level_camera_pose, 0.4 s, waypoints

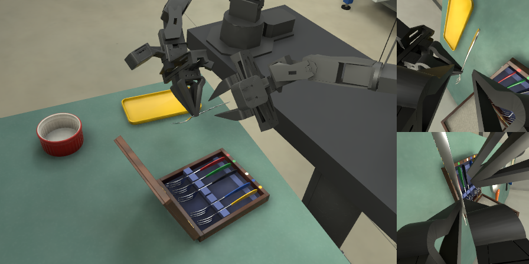R 19 505 590, 25 66 -71, 39 -74 -54, 4. L 65 488 588, -73 65 22, 43 68 -60, 30. Camera 606, 4 69 72, 100 -6 0
R505626398525566429539426446004 L516622397427565522543568440030

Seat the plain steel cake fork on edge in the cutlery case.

R505626398525566429539426446000 L514626400426564523541569440030
